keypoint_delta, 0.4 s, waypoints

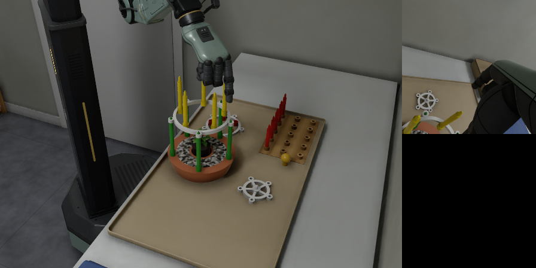R 35 582 974, 2 100 -3, 52 -3 -85, 82, tips 19 -13 147, 19 124 148, 8 52 89, -13 48 79. Base. Camera 907, 0 60 80, 100 0 0

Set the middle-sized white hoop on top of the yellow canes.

R509494511503500496498501503t500504501i500496501m500499499r500500499 B500500500
